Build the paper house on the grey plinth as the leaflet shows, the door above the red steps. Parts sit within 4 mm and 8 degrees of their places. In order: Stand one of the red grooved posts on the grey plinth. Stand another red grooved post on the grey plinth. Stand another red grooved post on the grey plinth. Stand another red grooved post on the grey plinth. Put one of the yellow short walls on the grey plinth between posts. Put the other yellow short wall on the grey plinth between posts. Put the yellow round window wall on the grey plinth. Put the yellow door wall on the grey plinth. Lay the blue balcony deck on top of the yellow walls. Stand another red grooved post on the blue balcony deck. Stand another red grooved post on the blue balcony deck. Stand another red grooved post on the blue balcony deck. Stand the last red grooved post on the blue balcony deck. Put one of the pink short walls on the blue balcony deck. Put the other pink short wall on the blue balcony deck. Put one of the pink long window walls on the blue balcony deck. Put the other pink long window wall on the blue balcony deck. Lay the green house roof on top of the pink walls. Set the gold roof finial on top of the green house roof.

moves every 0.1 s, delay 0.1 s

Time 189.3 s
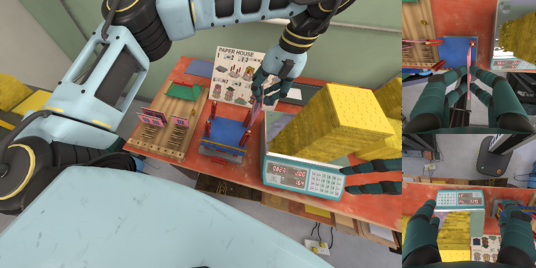C560 R591570261500600500403500522112t519434631i519566631m481566631r481434631e620537195 L547573324496600502596505471000t519506630i519492631m481493630r481506630e473531326 E525560

hold
hold
Lt500482490i500530480
hold
hold
hold
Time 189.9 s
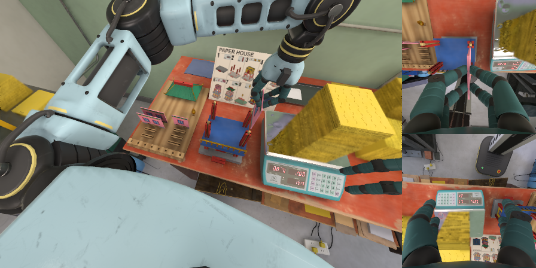C560 R591570261500600500403500522112t519434631i519566631m481566631r481434631e621538195 L547575324496600502596504471000t519506630i519492631m481493630r481506630e473532326 E525560

hold
L497500499
L496500499
hold
hold
L498499500
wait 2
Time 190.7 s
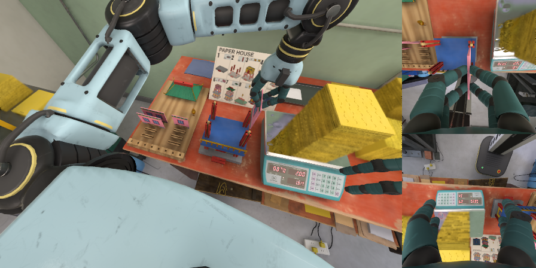C560 R591570261500600500403500522112t519434631i519566631m481566631r481434631e621538195 L547575324496600502596504471000t519506630i519492631m481493630r481506630e473532326 E525560

hold
L500501499
L500504500499501500500
L501506500
L500507500
L500506500
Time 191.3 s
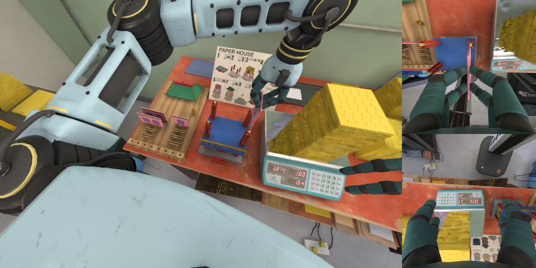C560 R591570261500600500403500522112t519434631i519566631m481566631r481434631e621538195 L547577325496600501595504470000t519506630i519492631m481493630r481506630e473533326 E525560

L499506499
L498506499
L498507499
L498507500
L498507500
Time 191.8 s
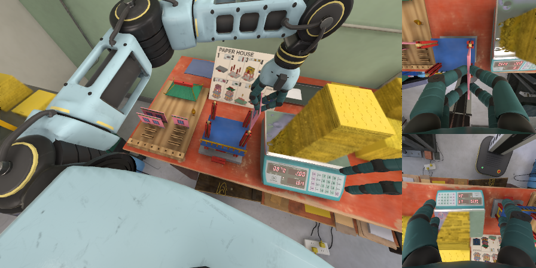C560 R591570261500600500403500522112t519434631i519566631m481566631r481434631e621538195 L548580324496600501595504470000t519506630i519492631m481493630r481506630e473534326 E525560

L498507500
L498507499
hold
hold
Lt500482491m500529480
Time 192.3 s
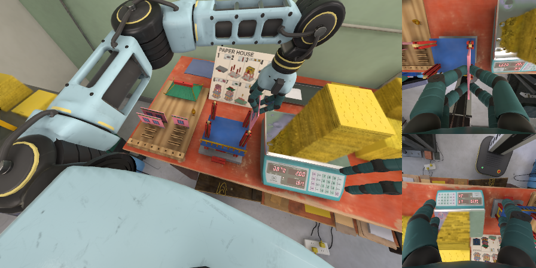C560 R591570261500600500403500522112t519434631i519566631m481566631r481434631e621538195 L547582324496600501595504470000t519506630i519492631m481493630r481506630e473535327 E525560

L499500500
hold
hold
L498507499
L498515499
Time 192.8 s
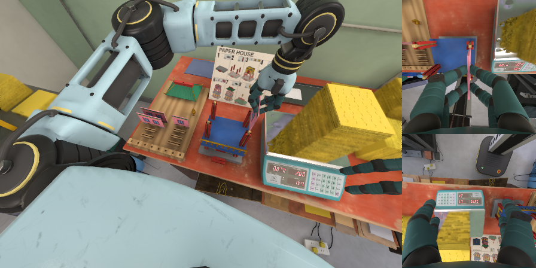C560 R591570261500600500403500522112t519434631i519566631m481566631r481434631e621538195 L548583325496600501595504470000t519506631i519492631m481493630r481507630e473535327 E525560

L498526499
L499533500
L499538499
L499539499
L498535499
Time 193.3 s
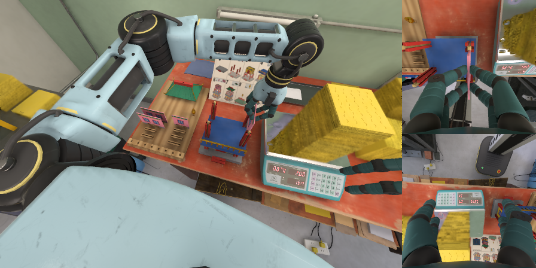C560 R591570261500600500403500522112t519434631i519566631m481566631r481434631e621538195 L548596325496600501595504470000t519506631i519492631m481493630r481507630e473541328 E525560

L498530499
L498523499
L498517499
L498510499
hold
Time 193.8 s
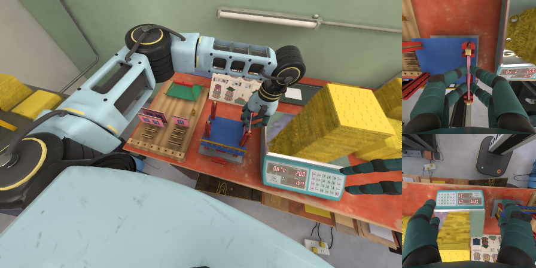C560 R591570261500600500403500522112t519434631i519566631m481566631r481434631e621538195 L548605324496600501595504470000t519506631i519492631m481493630r481507630e473545328 E525560

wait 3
Lt500491496i500516492m500516492r500485493
Lt500500501i500499500m500501500r500500499
Lt500502500i500498500m500498500r500502500
Lt500504500i500496500m500496500r500504500
L499500500t500511499i500490499m500490499r500510500
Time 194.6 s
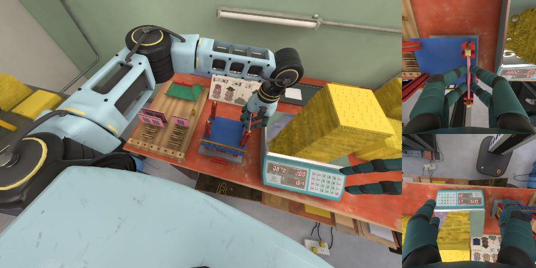C560 R591570261500600500403500522112t519434631i519566631m481566631r481434631e621538195 L547605324496600501595504470002t519508631i519490631m481491631r481509631e473545328 E525560

Lt500512500i500490500m500488500r500511501
Lt500508500i500493500m500493500r500508500
hold
L498495499r500501500
L498487499
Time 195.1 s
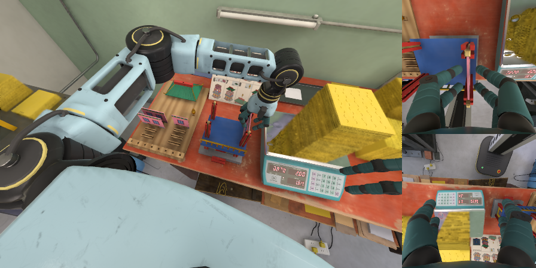C560 R591570261500600500403500522112t519434631i519566631m481566631r481434631e621538195 L548605325496600501595504470023t519519631i519481631m481481631r481519631e473545328 E525560

L496476500
L493464502
L486460506500497500500
L476463510500491500500
L467472514500484500500
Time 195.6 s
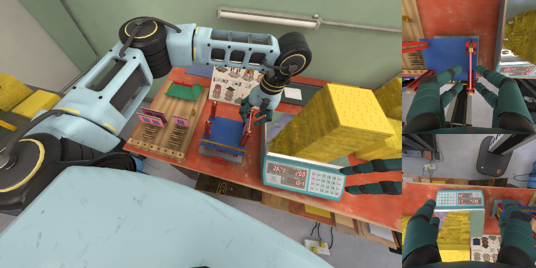C560 R591570261500600500403500522112t519434631i519566631m481566631r481434631e620538195 L546596325497600501596504471023t519519631i519480631m481481631r481519631e471541329 E525560

L461482516500478500500
L458491518500475500500
L457497518500474500500
L457500518500474500500
L457502518500474500500
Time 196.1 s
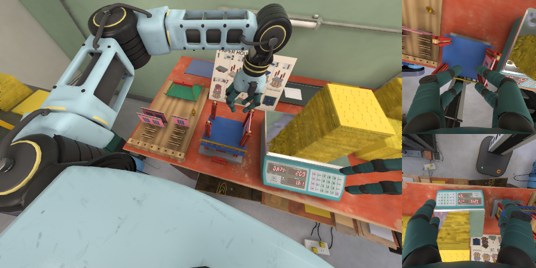C560 R591570261500600500403500522112t519434631i519566631m481566631r481434631e621538195 L531589332497600501600503501023t519519631i519480631m481481631r481519631e454538332 E525560

L457503518500474500500e460500500
L457505518500474500500
L458506518500474500500
L458508517500474500500
L458509517500474500500
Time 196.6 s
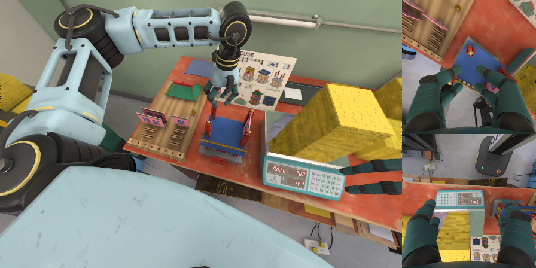C560 R591570261500600500403500522112t519434631i519566631m481566631r481434631e621538195 L514591340498600500593502537023t519519631i519480631m481481631r481519631e438540331 E525560

L458510517500474500500
L459511518500474500500
L459513518500474500500
L460514517501474500500
L460516516501474500500
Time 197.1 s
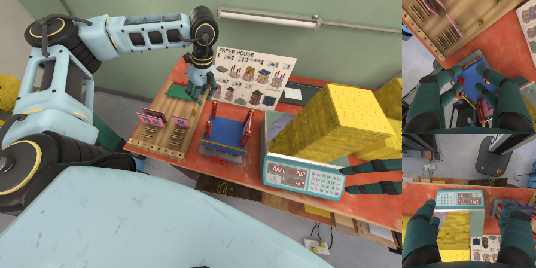C560 R591570261500600500403500522112t519434631i519566631m481566631r481434631e621538195 L500595346499600499577501564023t519519631i519480631m481481631r481519631e426542328 E525560

L461518516501474500500
L462520515500474499500
L465523515500474499500
L467527513500474500500
L470535513501477500500
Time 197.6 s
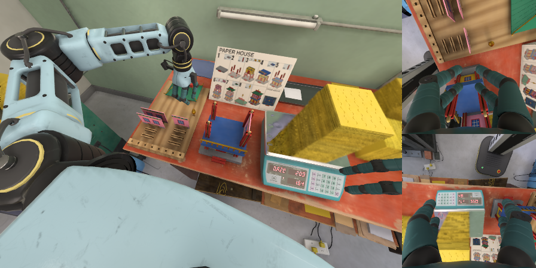C560 R591570261500600500403500522112t519434631i519566631m481566631r481434631e621538195 L484603354500600499546501589023t519519631i519480631m481481631r481519631e413547322 E525560

L471545512501484500500e487511490
L476552510501491500500e491511494
L482554506
L488551503
L494545501
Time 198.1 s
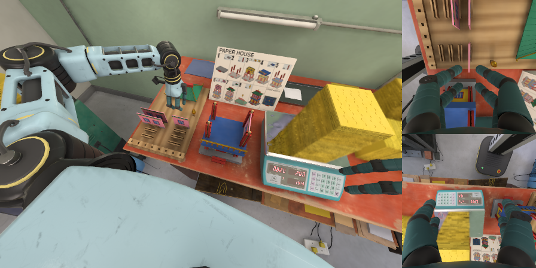C560 R591570261500600500403500522112t519434631i519566631m481566631r481434631e621538195 L474622358500600499529501596023t519519631i519480631m481481631r481519631e410552320 E525560

L497537500
L499528499
L500519498
hold
hold
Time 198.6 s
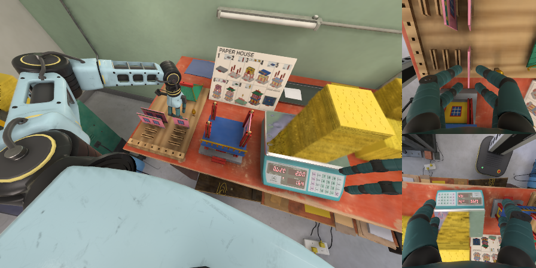C560 R591570261500600500403500522112t519434631i519566631m481566631r481434631e621538195 L473634359500600500529500596023t519519631i519480631m481481631r481519631e411555321 E525560

L500501499
hold
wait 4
L501499499
hold
hold
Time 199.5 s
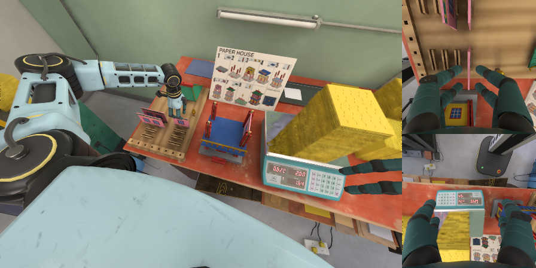C560 R591570261500600500403500522112t519434631i519566631m481566631r481434631e621538195 L474636358500600500529500596023t519519631i519480631m481481631r481519631e411555321 E525560

hold
hold
L499506499t500495500i500505500m500504500r500495500
L499512499
L499515499t500495500r500495500
L499515499t500495500i500505500m500504500r500495500
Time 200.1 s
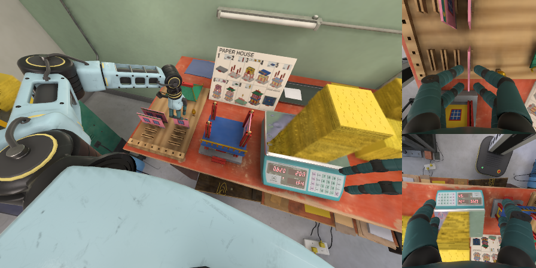C560 R591570261500600500403500522112t519434631i519566631m481566631r481434631e621538195 L474638358500600500529500596014t519515631i519485631m481484631r481515631e412556322 E525560

L499512499t500495500i500505500m500504500r500495500
L499508499t500495500i500505500m500504500r500495500
L499504499t500495500i500505500m500504500r500495500
L499502499t500495500i500505500m500504500r500495500
Lt500495500i500505500m500504500r500495500
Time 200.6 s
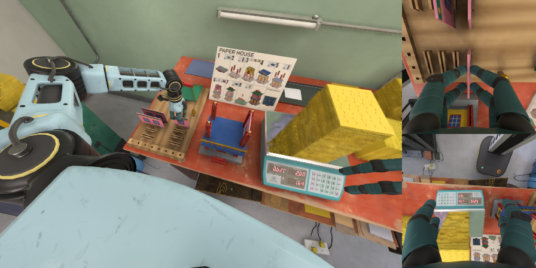C560 R591570261500600500403500522112t519434631i519566631m481566631r481434631e621538195 L473642358500600500529500596002t519508631i519490631m481489631r481509631e413557322 E525560

Lt500501500i500500499m500504501r500499500
Lt500495497i500508496m500506497r500493496
L500499499t500487493i500520489m500517491r500482490
L500493499t500480489i500529482m500527483r500472482
L500483499t500480489i500530481m500528482r500471481
L499470499i500530481
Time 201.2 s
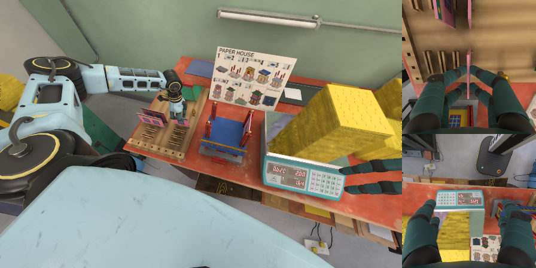C560 R591570261500600500403500522112t519434631i519566631m481566631r481434631e621538195 L473641358500600500529500596000t519506630i519492631m481492630r481506630e412557321 E525560

L500459499
L501448498r500473482
L504440497m500528482e494482498
L507438495499503500500e498482499
L510441493499507500500e502481501
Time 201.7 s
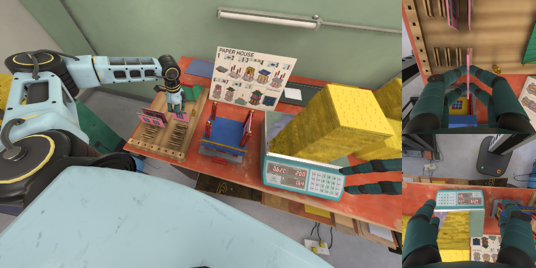C560 R591570261500600500403500522112t519434631i519566631m481566631r481434631e621538195 L474623358500600501529499596000t519505630i519492631m481492630r481506630e409551320 E525560

L511450492499514501500e503485502
L511459491499520501500
L512466491499523501500
L513469491500525501500
L514471490500525501500
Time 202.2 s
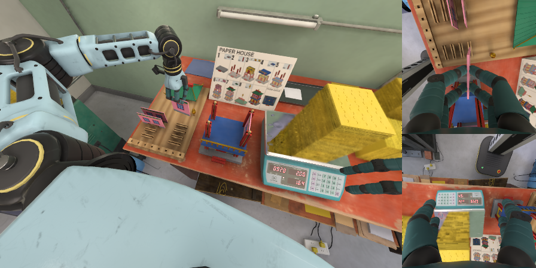C560 R591569261500600500403500522112t519434631i519566631m481566631r481434631e621537195 L478605356500600500546500589000t519505630i519492631m481492630r481506630e410546320 E525560

L516472490500525501500
L517473489499525501500
L518474488499525501500
L519474488499526501500
L519475487500525500500
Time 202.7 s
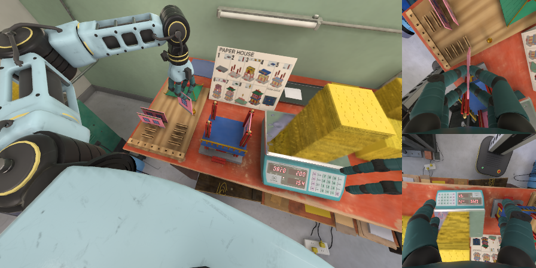C560 R591569261500600500403500522112t519434631i519566631m481566631r481434631e621537195 L485593351498600500576501565000t519505630i519492631m481492630r481506630e416542324 E525560

L520476487500525500500
L520477486500525500500
L521478486499525501500
L521479486499525501500
L522480486500525501500e521487507
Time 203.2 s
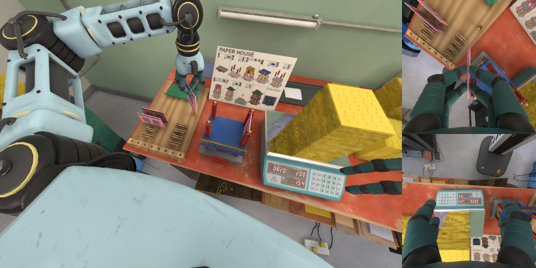C560 R591569261500600500403500522112t519434631i519566631m481566631r481434631e621537195 L493584346497600500594502535000t519505630i519492631m481492630r481506630e422539326 E525560

L523480485500526500500
L523481484500526500500
L524483484499525500500
L524484484499525500500
L524485484500525500500
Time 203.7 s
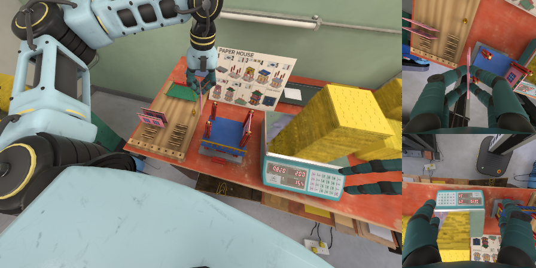C560 R591570261500600500403500522112t519434631i519566631m481566631r481434631e621538195 L503578341497600501600503501000t519505630i519492631m481492630r481506630e431535329 E525560

L523487485500524501500
L522492485500521501500
L516499489500514500500
L508506493
L502508497m500528481
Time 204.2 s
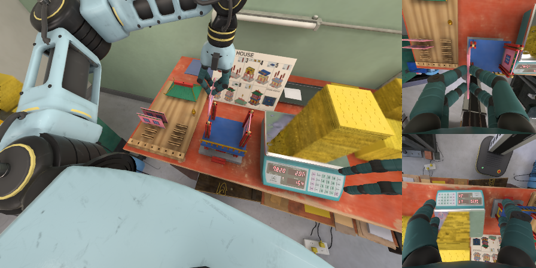C560 R591570261500600500403500522112t519434631i519566631m481566631r481434631e621538195 L511574336496600502596505473000t519505630i519492631m481492630r481506630e439534330 E525560

hold
hold
hold
hold
hold
hold
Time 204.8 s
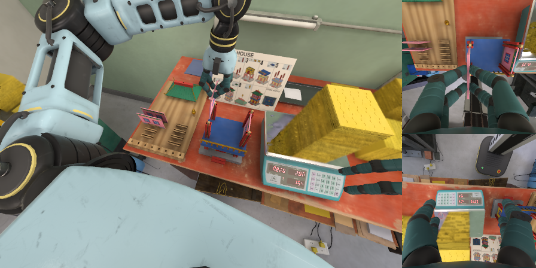C560 R591570261500600500403500522112t519434631i519566631m481566631r481434631e621538195 L512576335496600502596504472000t519505630i519492631m481492630r481506630e439535330 E525560

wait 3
L498501499500501500500
L498503499500501499500
L498505499
L498506499
L499506499
L499507499
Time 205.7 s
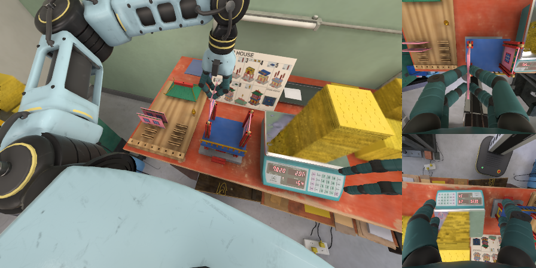C560 R591570261500600500403500522112t519434631i519566631m481566631r481434631e621538195 L512578335497600502596503471000t519505630i519492631m481492630r481506630e438535330 E525560

L499507499
L499507499
L499506499
L498506500
L498507500
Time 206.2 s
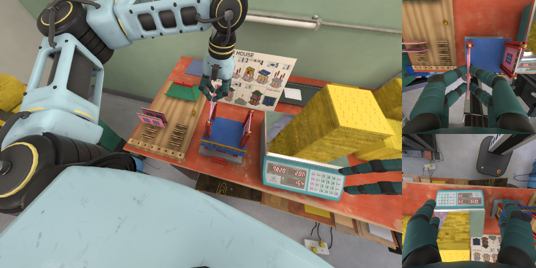C560 R591570261500600500403500522112t519434631i519566631m481566631r481434631e621538195 L512581335497600502596503471000t519505630i519492631m481492630r481506630e437537331 E525560

L499507500
L499506499
hold
hold
hold
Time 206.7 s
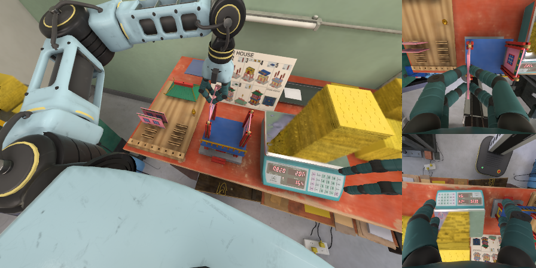C560 R591570261500600500403500522112t519434631i519566631m481566631r481434631e621538195 L512583335497600502596503471000t519505630i519492631m481492630r481506630e437538331 E525560

hold
L499507499
L499515499
L499526499
L499533500t500482490m500529480r500473483
L499538499e497512501
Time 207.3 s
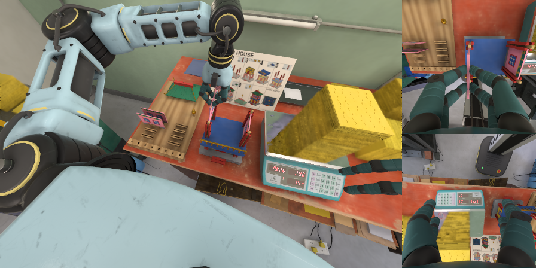C560 R591570261500600500403500522112t519434631i519566631m481566631r481434631e621538195 L512588335497600502596503471000t519505630i519492631m481492630r481506630e437540331 E525560

L498539499
L498535499
L499530499
L499524499
L499517499
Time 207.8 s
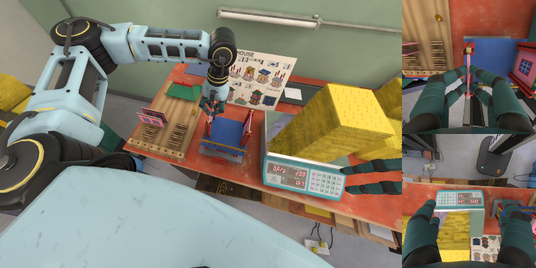C560 R591570261500600500403500522112t519434631i519566631m481566631r481434631e621538195 L512602335497600502596503471000t519506630i519492631m481492630r481506630e437544332 E525560

L499510499
hold
hold
hold
Lt500486493i500523487m500523486r500479488
Lt500495498i500508497m500508497r500492497
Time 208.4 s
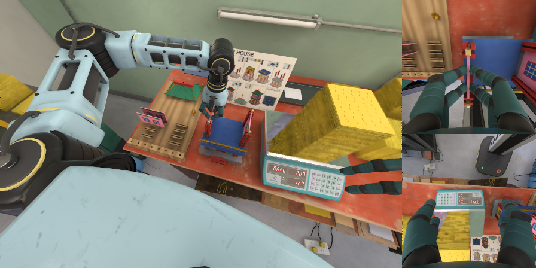C560 R591570261500600500403500522112t519434631i519566631m481566631r481434631e621538195 L512605335497600502596503471000t519507631i519491631m481491631r481507631e437545332 E525560

Lt500501500i500499500m500499500r500501500
Lt500503500i500497500m500497500r500503500
Lt500505500i500495500m500495500r500505500
Lt500512500i500489500m500489500r500512500
Li500491500
Lt500507500i500495500m500495500r500508500
Lr500503500
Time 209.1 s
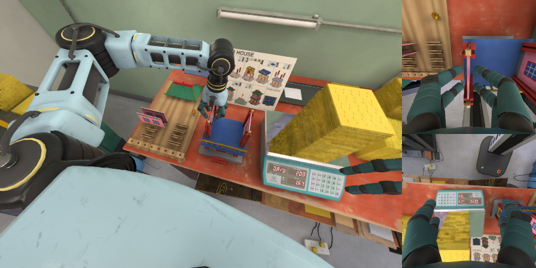C560 R591570261500600500403500522112t519434631i519566631m481566631r481434631e621538195 L512606335497600502596503471022t519519631i519481631m481480631r481518631e437545332 E525560

hold
L499498499
L499492499
L498484500
L491475502500498500500
L483471504500495500500
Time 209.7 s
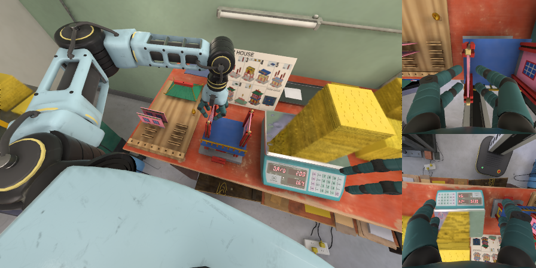C560 R591570261500600500403500522112t519434631i519566631m481566631r481434631e621538195 L512603335497600502596503471022t519519631i519481631m481481631r481519631e436544331 E525560

L471479508500488499500
L460491511500482499500
L453501514499478500500
L451506515499476500500
L450509515500475500500
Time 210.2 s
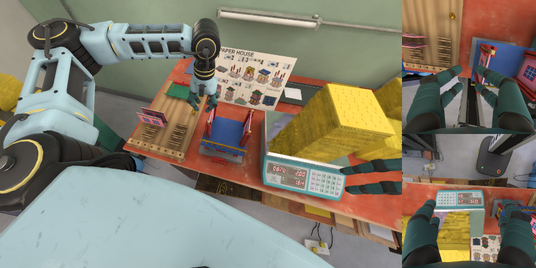C560 R591570261500600500403500522112t519434631i519566631m481566631r481434631e621538195 L499597339498600501599502490022t519519631i519481631m481481631r481519631e422544327 E525560

L450510514500475500500
L450512514500475500500
L451513513500475500500
L451514514500475500500
L452515514500474500500
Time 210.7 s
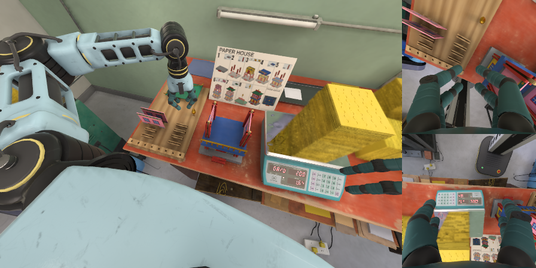C560 R591570261500600500403500522112t519434631i519566631m481566631r481434631e621538195 L480602345499600500597501524022t519519631i519481631m481481631r481519631e407547318 E525560

L452516514500474500500
L452517514500474501500
L453518513501475501500
L454520513501475500500
L454521513501475500500
